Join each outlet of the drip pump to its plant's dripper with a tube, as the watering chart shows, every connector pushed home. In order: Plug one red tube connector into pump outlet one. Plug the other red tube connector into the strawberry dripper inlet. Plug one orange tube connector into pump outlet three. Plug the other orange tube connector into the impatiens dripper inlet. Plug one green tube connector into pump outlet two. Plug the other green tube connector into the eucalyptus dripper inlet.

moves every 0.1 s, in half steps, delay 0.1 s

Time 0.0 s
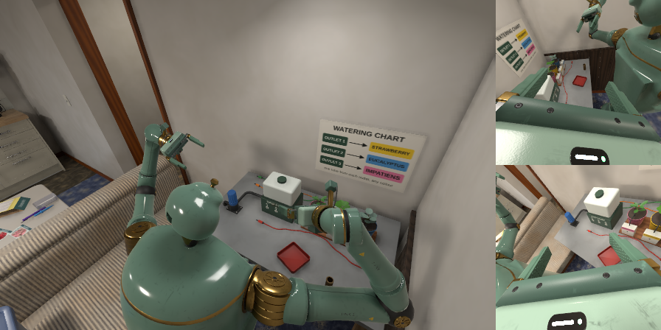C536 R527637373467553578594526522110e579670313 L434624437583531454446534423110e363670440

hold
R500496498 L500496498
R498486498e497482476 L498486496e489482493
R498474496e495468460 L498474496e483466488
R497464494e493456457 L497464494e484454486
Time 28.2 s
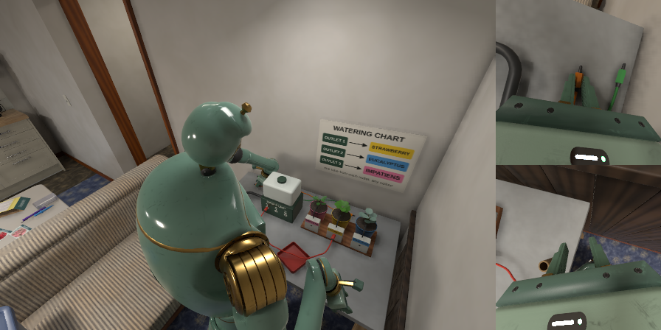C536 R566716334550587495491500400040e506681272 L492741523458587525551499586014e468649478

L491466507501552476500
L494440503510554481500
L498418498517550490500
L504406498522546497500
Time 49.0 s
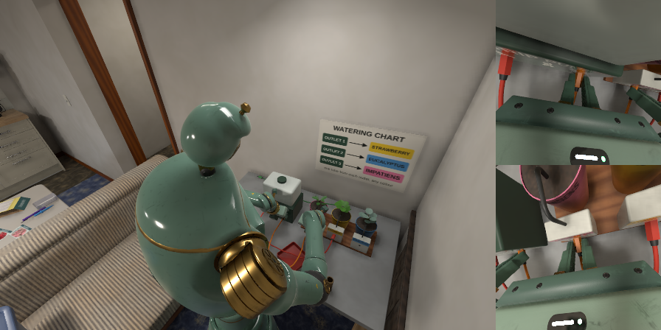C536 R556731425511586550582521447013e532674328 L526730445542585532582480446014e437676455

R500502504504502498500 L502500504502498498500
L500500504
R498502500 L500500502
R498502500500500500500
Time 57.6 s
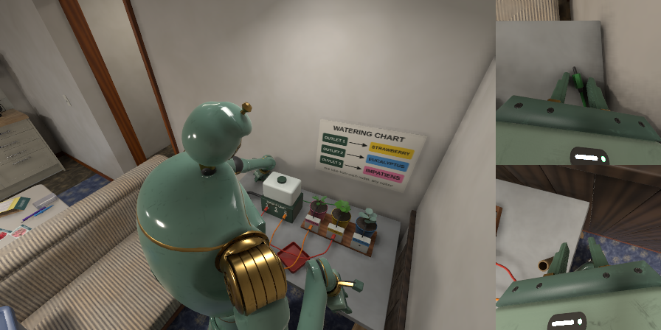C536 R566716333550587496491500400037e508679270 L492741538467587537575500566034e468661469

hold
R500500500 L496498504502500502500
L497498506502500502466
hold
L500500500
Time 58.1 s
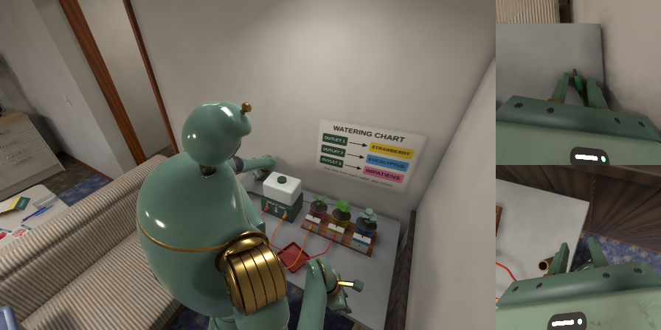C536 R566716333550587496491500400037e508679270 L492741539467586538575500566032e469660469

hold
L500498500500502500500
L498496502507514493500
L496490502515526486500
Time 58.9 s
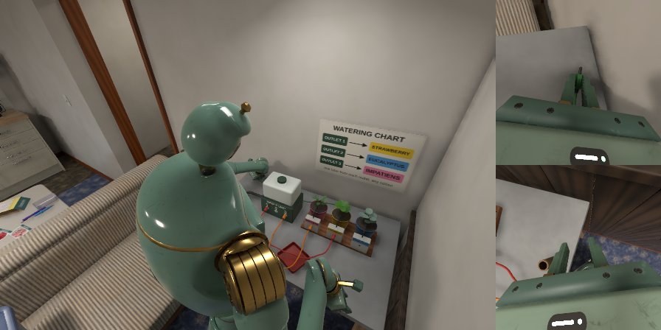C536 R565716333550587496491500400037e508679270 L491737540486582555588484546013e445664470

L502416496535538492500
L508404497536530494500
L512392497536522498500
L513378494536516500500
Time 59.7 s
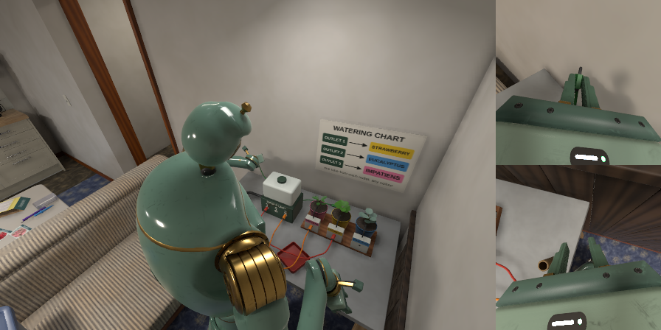C536 R565716333550587496491500400037e508679270 L496694536516545588596471498013e419649477

L525356487541496503500
L530364480540494501500
L535376474536494500500e544522501
L548388466534498498500e553520504
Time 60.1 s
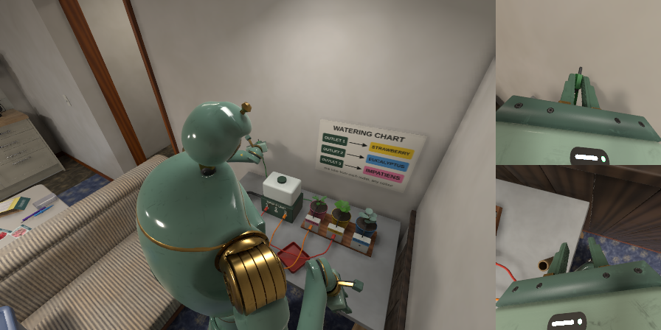C536 R565716333550587495491500400037e508679270 L501664533513519597597475492013e422650477

L563400456530504497500e561520503
L578414447528510495500e568518500
L593426437525518493500
L607438431523524491500
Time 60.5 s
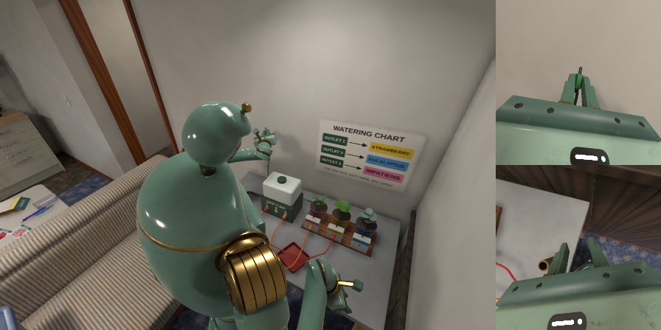C536 R566716333550587495491500400037e508679270 L514644524514498599596476486013e435655478

L618446426521526492500
L624452421519528492500
L628458421517528492500
L630458421515528490500
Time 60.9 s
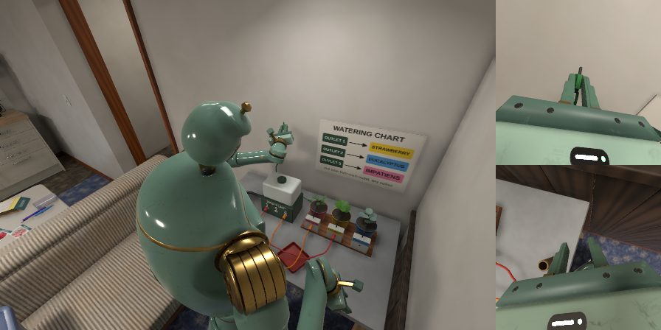C536 R566716333550587495491500400037e508679270 L541632507532480593589473464013e458658475

L628458421513528492500e598484481
L624452419511528493500e594476481
L614448424509528493500e585470482
L605438430509530495500
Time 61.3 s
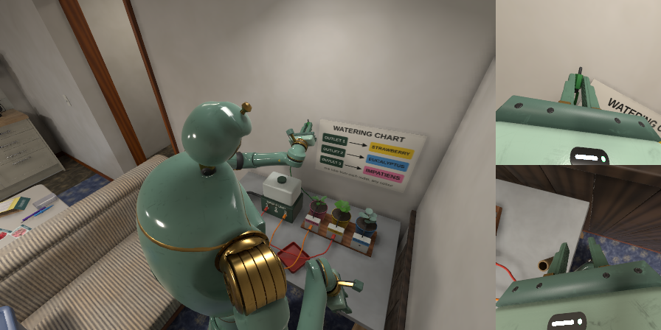C536 R566716333550587495491500400037e508679270 L564624493544471585581473448013e474655471

L589432437510530497500
L574424445508530497500
L559418455508530497500
L546408466510528497500
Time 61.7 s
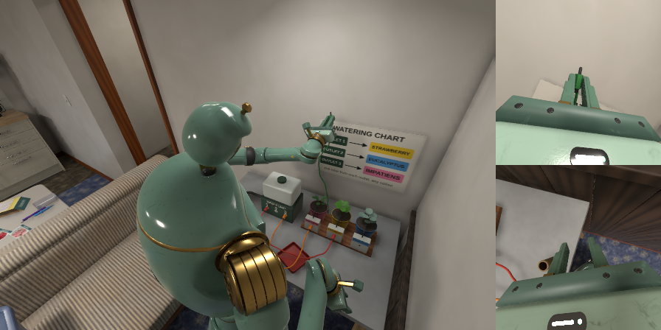C536 R566716333550587495491500400037e508679270 L583610480559465573568474432013e487647469

L537400476510524497500
L528390483510522497500e516432520
L520380486509520495500e512426521
L512374484509518493500
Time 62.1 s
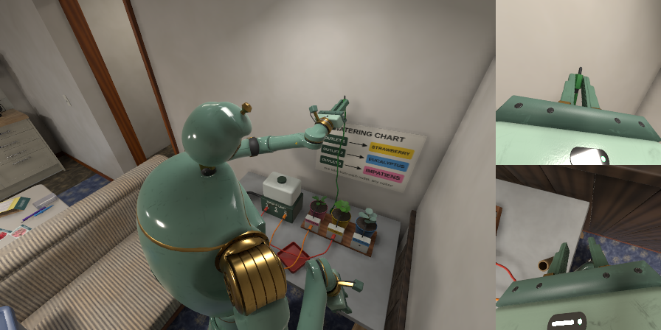C536 R566716333550587495491500400037e508679270 L592590474570459559554477419013e492635472

L509370477509518491500
L510376463509522491500
L512384444511524493500
L513394422511526495500
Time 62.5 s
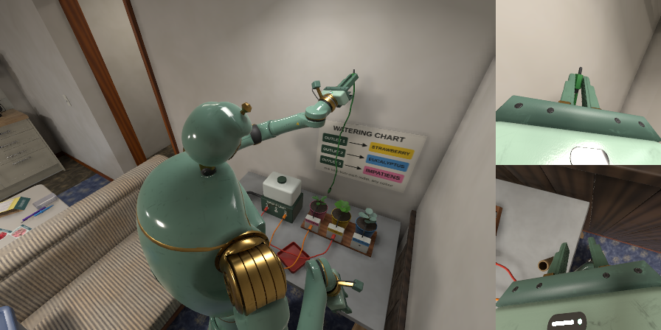C536 R566716333550587495491500400037e508679270 L595564469574451546541480411013e496621473

L515412402509528495500
L517430381510532497500e529450472
L519452367510532499500e529458469
L518472357510532501500
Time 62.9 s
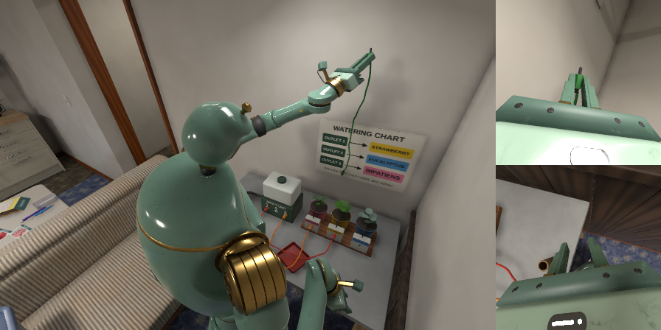C536 R566716333550587495491500400037e508679270 L598545450580446527522485404013e502609469

L517496351510532501500
L513518352510530501500
L507538350508528503500
L504558357509524505500
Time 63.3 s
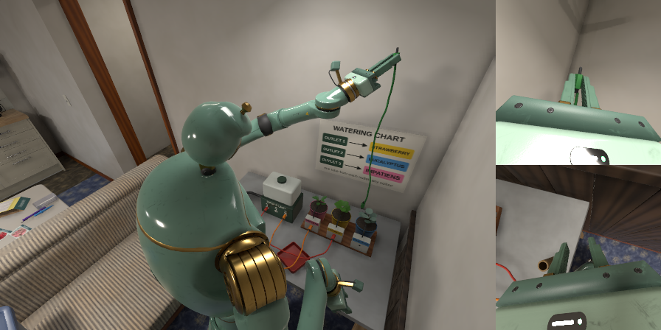C536 R566716333550587495491500400037e508679270 L602544419583445504500492400013e509606459

L500574363507520507500
L497590371507518509500
L493600384507514511500
L490610398506510515500e514542462
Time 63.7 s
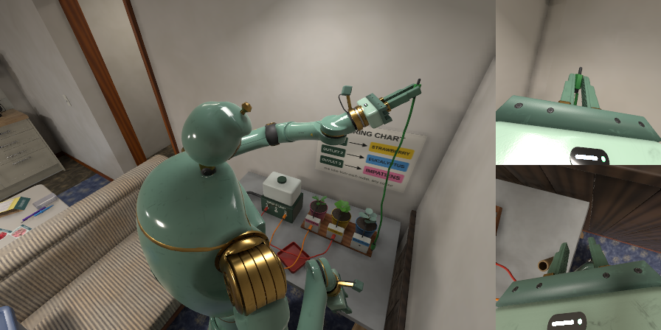C536 R566716333550587495491500400037e508679270 L603559390586450489485497401013e515613449

L486614417506504517500
L481614442504498520500
L476612467503492524500
L473612495501484528500
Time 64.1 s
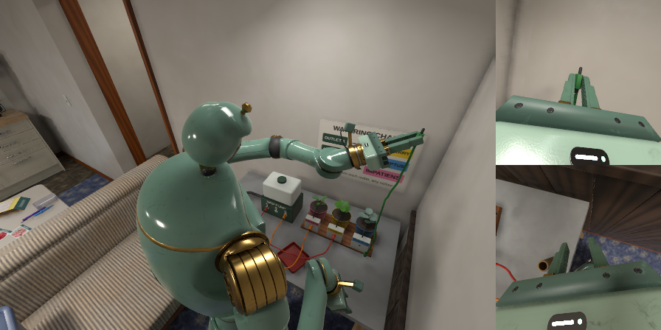C536 R566716333550587496491500400037e508679270 L600586371592463484483498402013e517627440

L468612522500478532500
L465608544500474536500
L461604563503470540500
R501500506 L456604572503468544500
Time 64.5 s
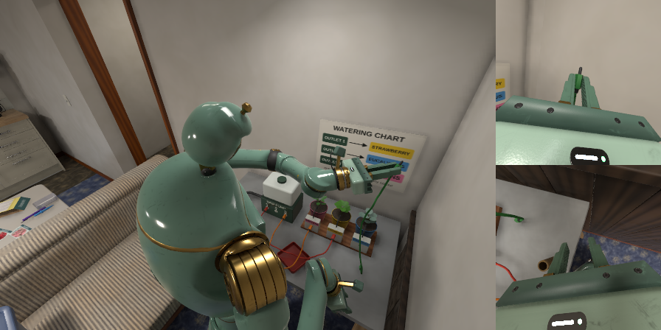C536 R566716333550587496491500400037e508679270 L594607375598483497496496400013e514638439

R506502517 L452600576501466546500
R513506539500502500500 L450596576501466546500
R521510562500504500500 L448594576501468544500
R529512581500504500500 L446590577499470542500
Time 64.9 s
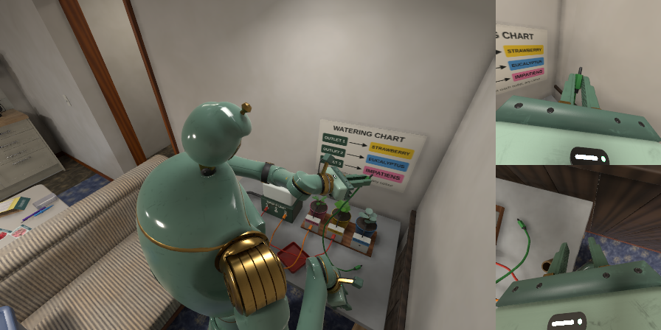C536 R567717337549587495490500400037e509681275 L584628389597515519519501402013e506654438

R533514595500504498500 L444584577497474541500e451560479
R536514603500504498500 L444578573494480537500
R536514607500506500500 L446574573494486533500
R534514601 L449564568493494527500
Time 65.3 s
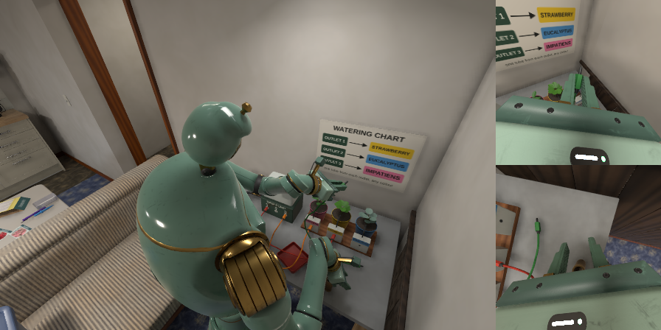C536 R574720356550587493487499401037e516685295 L572646405584542533534506406013e495667435

R531514591502504500500 L451554562490500521500
R524510572 L460542551488506516500
R516506549502502498500 L470532538485512512500
R509504527 L482520522487510508500
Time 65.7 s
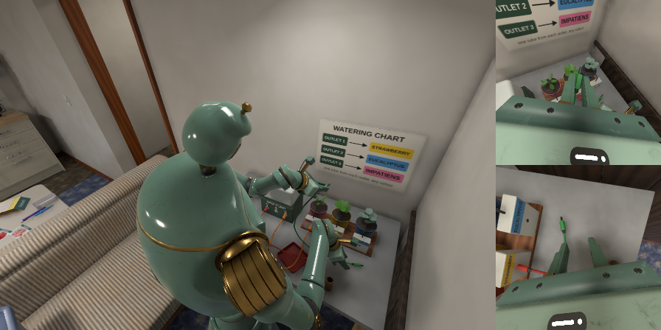C536 R580723375549587491484499401037e523682314 L562658417577557530533505406013e483673441

hold
hold
hold
L500500500
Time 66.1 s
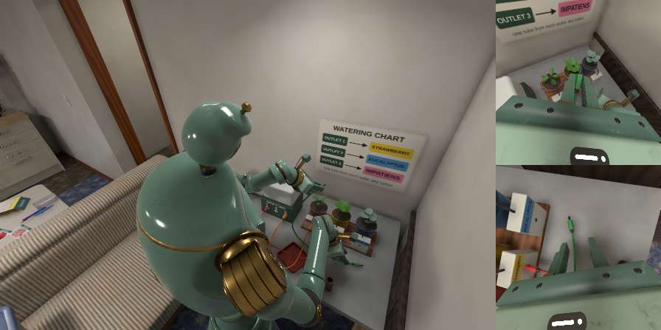C536 R582724379550586491483500401037e524681318 L560661420576561523529501404013e479673446

R500500500
R508506501500500502500
R520516502501498506494
R537530504501498510500
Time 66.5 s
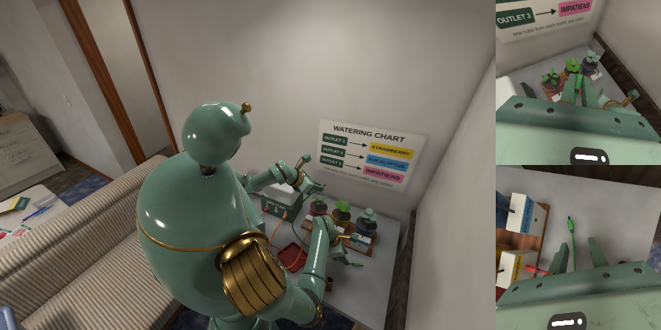C536 R583725379549587492484500401037e526680318 L560661420576561523529501404013e479673446

R549540506501498512489
R549546508503496512500
R543544507503496510500
R530540503503498506500
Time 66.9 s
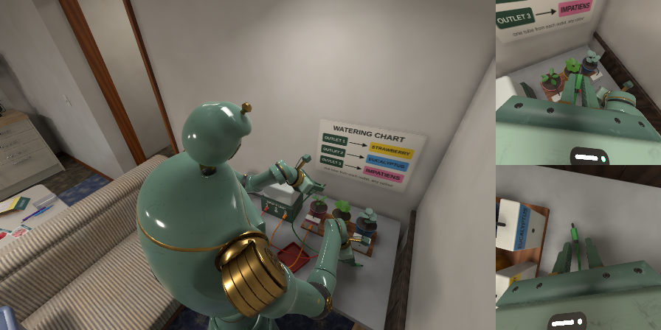C536 R591733380542590493485499401026e532676321 L560661420576561523529501404013e479673446

R518532500
R510524499
R504514500
R500506500
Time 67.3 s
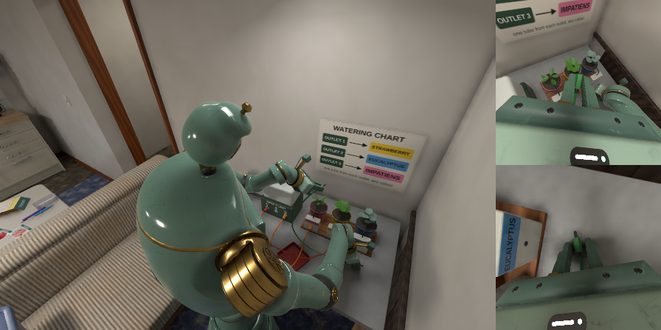C536 R596740380540592494486500401026e536673324 L560661420576561523529501404013e479673446

hold
hold
hold
R500500502500500502500
R500500504500500504473
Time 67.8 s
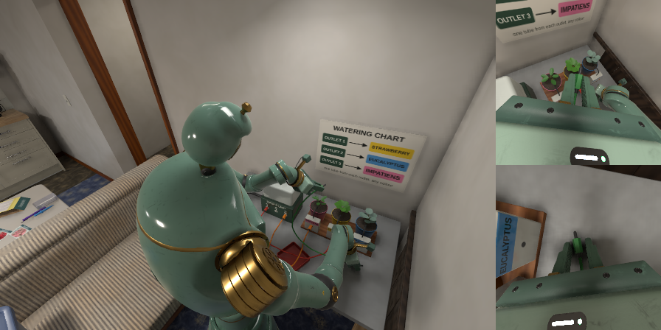C536 R596741380540592494486500401026e536673325 L560661420576561523529501404013e479673446

hold
R498500500
hold
L498500500
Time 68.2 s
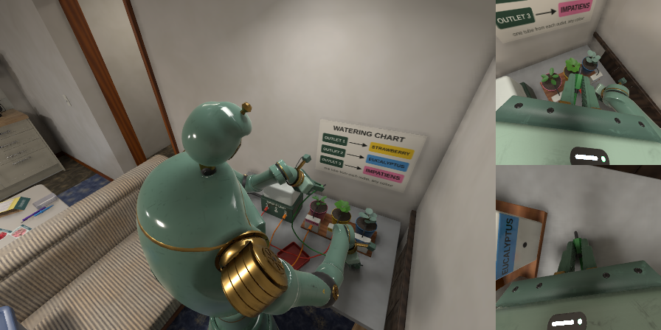C536 R596741381538592495486500401013e536672325 L560661420576561523529501404013e479673446

R500492500500496500500 L490510503498498500500
R500482500500494500500 L479526510496492502500
R500468502502488498500 L462548520495484507500
R500458502502480498500 L447570528493478511500
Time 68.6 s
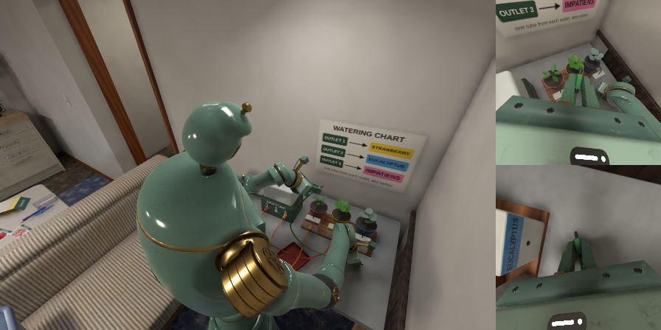C536 R596738381539592497491500400013e536673323 L555667422573563526534499406013e473675446

R500452504502468498500 L431588534491472513500
R501454506502460496500 L424598537490470515500
R501458508502452496500 L420602539488468516500
R501464510504446496500 L418600540488466516500
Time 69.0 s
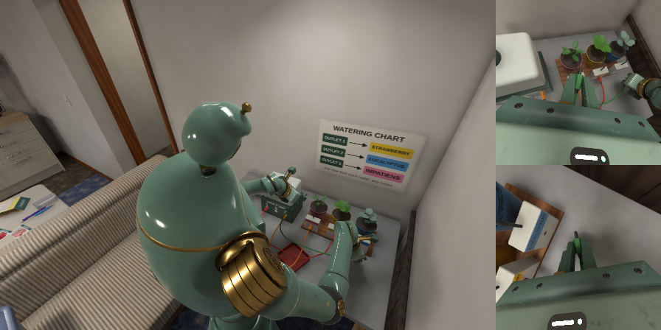C536 R596729382541591507514501401013e538673316 L542684429562571534551497414013e460679447

R501472512504442496500 L414598540488466517500
R499486510503442494500 L412594538490468517500
R499498510503444494500 L410594541490470515500
R499506510506446495500 L412592538489472513500
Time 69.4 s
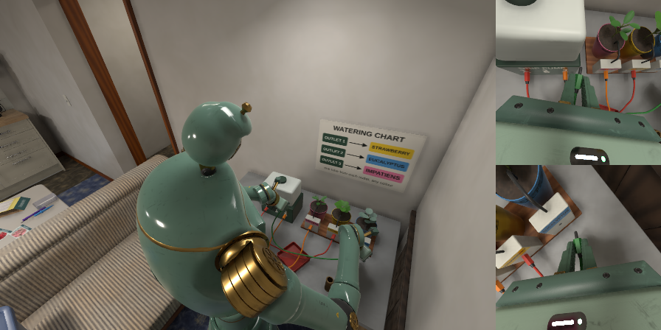C536 R596724385537589527558501418013e543671305 L522707438543581541572497430013e437679449

R501514512504450496500 L428590537491474513500
R503520512504458496500 L449586532493478511500
R506520513502468498500 L477572527495486509500
R507518511502478498500 L494556521496490504500
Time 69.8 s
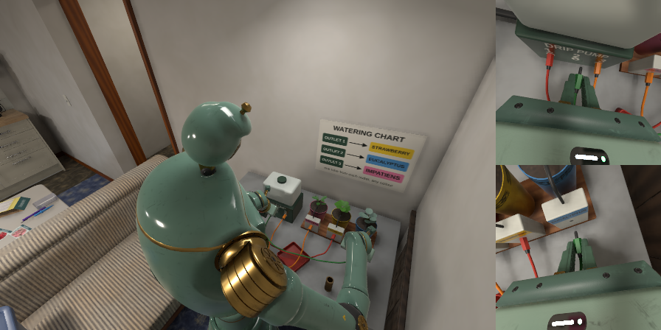C536 R597728387530587539579501438013e546668303 L511723445531585542582499442013e429677451

R505512509502488498500 L504532516
R505508507 L505514509
hold
L500500500
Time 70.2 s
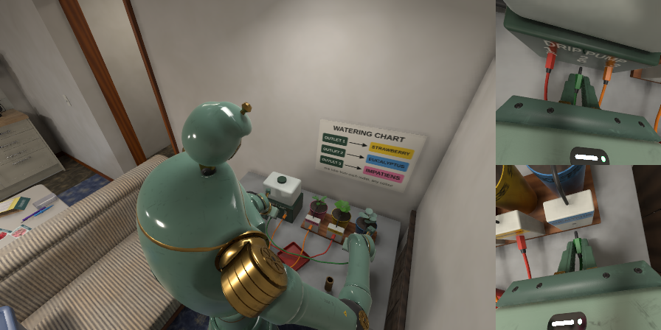C536 R598730389528587542583500444013e547667305 L511730448528586542583500445013e430676452

hold
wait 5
R500500502 L500500502498500502500
R505500506504498498500 L502502504
R507500509504496498500 L505504507
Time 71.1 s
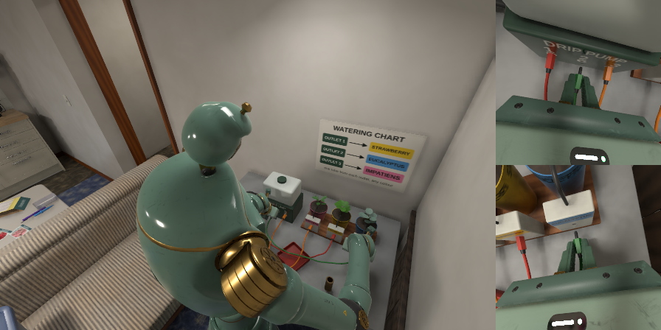C536 R598730389528587542583500444013e547667305 L511730448528587542583500445013e430676453

R507500509 L505502507
R505498509 L505500509
R505498509 L505500509
R505498509 L505500509
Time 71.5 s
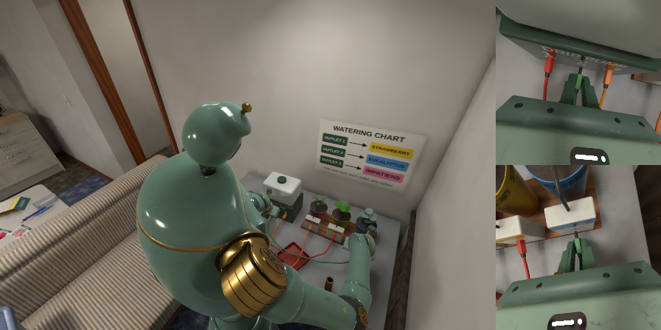C536 R600730391528586544584500446013e547667307 L512730450527587541583500445013e431676453

R505498509 L507498509
R507498509 L507498509
R507500511 L507498511
R508500513 L510498513
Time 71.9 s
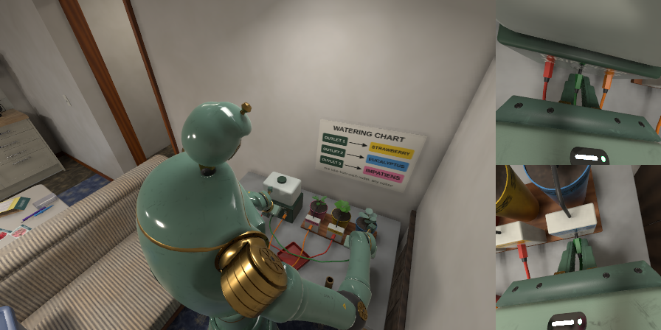C536 R601730393528586543584500446013e548666309 L513730451527587541583500445013e432676454

R508500513 L510498513
R508500515 L510498515
R510500517 L512498519
R512500521 L514498520
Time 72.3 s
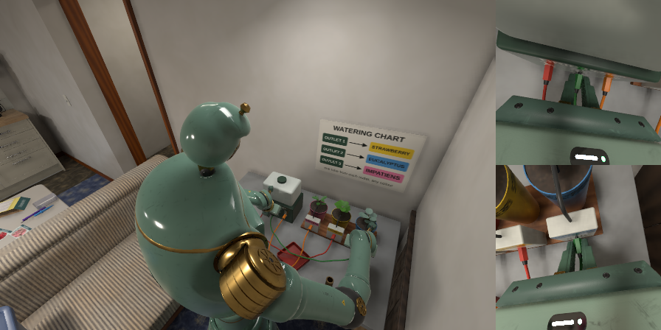C536 R601730394528586543584500446013e548665312 L514730452527587540583500445013e433675455

R512500521 L515498522
R502502504500500500500 L502502502500500500500
R502500504502500500500 L502500502
L502500502502500498500
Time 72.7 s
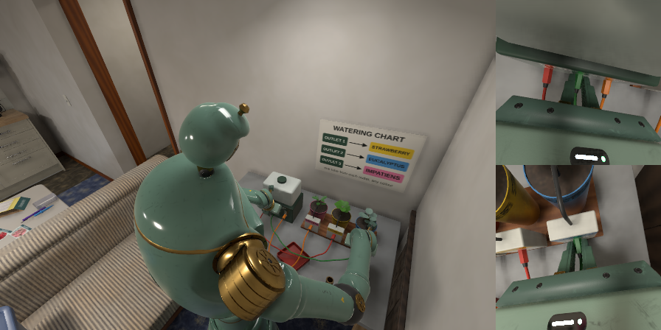C536 R602730395527586543584500446013e549665313 L515730453527588540583500445013e433675455

L502500504
R503500506
hold
L502498504
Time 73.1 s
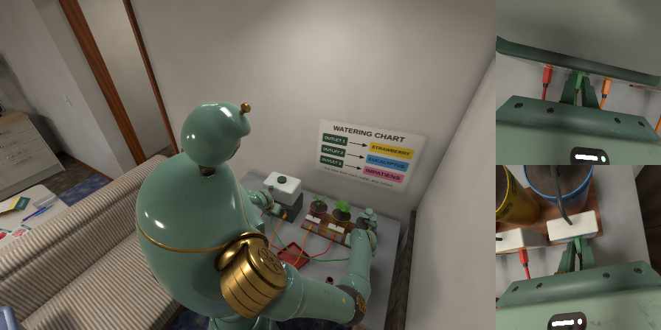C536 R602730395527586543584501446013e549665313 L515730453527587541583500445013e433675455

R500498504502500498500
R500498502 L500498502
R498498500 L500498500
R498498498
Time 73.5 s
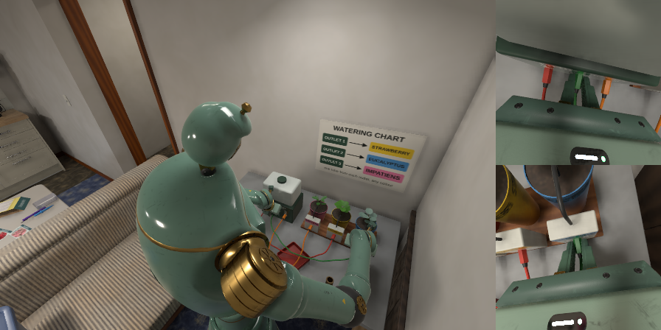C536 R602730395528586543584500445013e548666312 L515730453527587540583500445013e432675455

L498498498
hold
hold
R498498498500500500516 L500498498502500500516
hold
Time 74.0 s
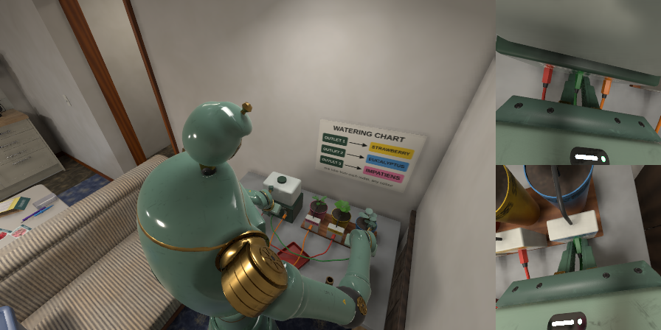C536 R602730395528585544584500445018e548666312 L515730453527587541583500445014e432675455

hold
hold
R498498498 L498496498
R496490496 L495488494
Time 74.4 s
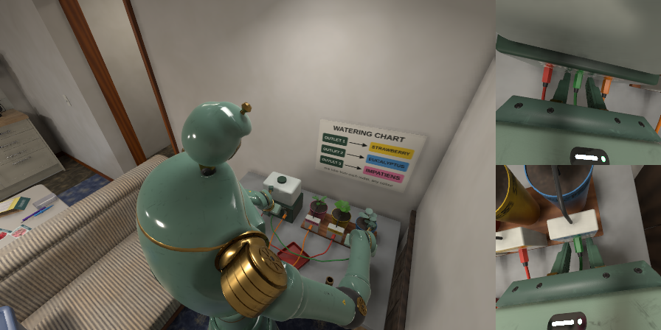C536 R602730395528586544584500445029e548666311 L515730453527587541583500445029e432676455

R493480489 L490476487500500500503
R490468481 L485458476
R487456471500500500506 L482446464500500500507
R485444459 L481440454
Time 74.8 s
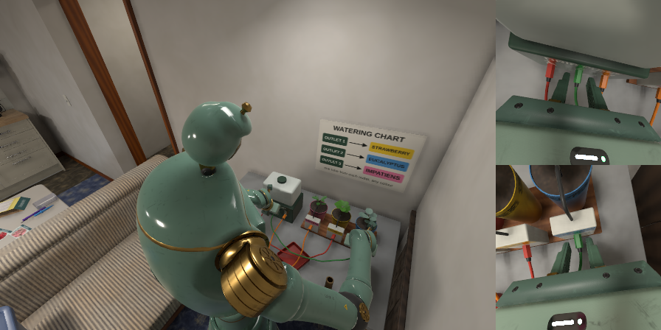C536 R600726392528585543584500445029e549666307 L513725450528587541583500445032e431676454

R484438449500500502506 L483444456500498500504
R485440443 L488458463
R490450449 L491476477
R494466464 L497490490
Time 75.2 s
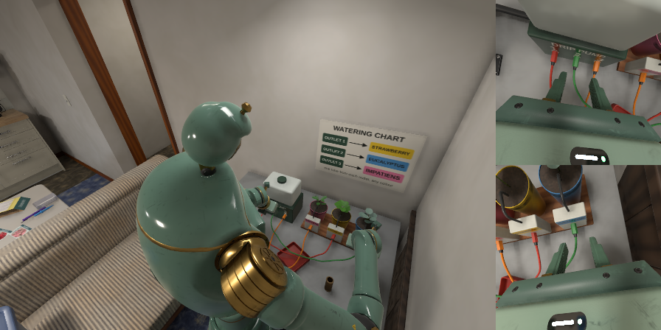C536 R597714382528585544584500445041e550663293 L509714441528587541584499445044e429679447

R496480480
hold
R500498498500498500503
hold
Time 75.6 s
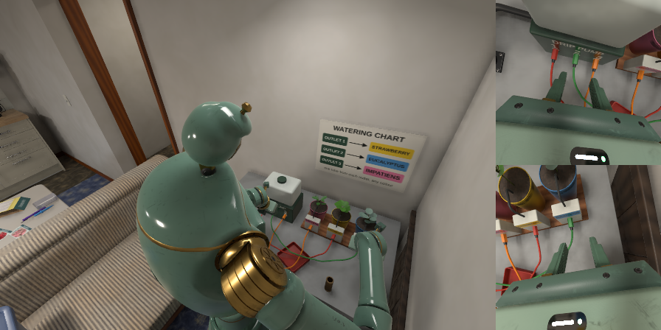C536 R596709377528586544584501445041e550661287 L509713440527587541584500445044e429680445

hold
hold
R498498500
hold
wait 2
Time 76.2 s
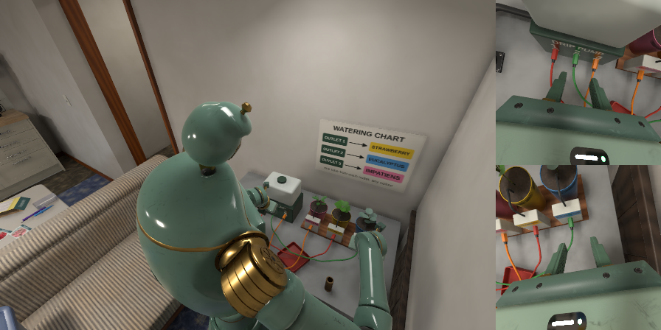C536 R596709377528585544584501446044e551661287 L509713440527587541584500445044e429680445

hold
R500500500
hold
hold
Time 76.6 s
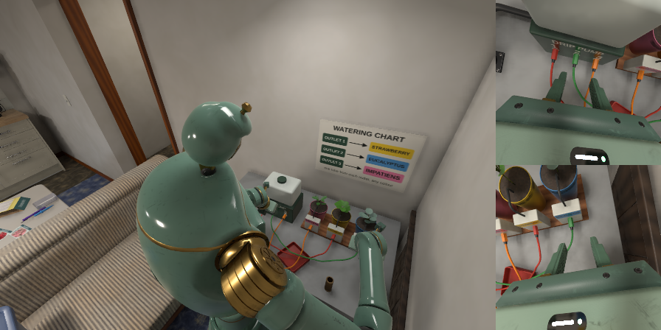C536 R596709377528585544584501446044e551661287 L509713440527587541584500445044e429680445

hold
hold
hold
hold
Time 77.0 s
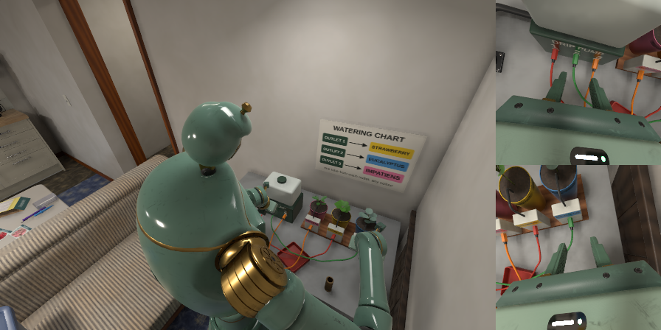C536 R596709377528585544584501446044e551661287 L509713440527587541584500445044e429680445

done
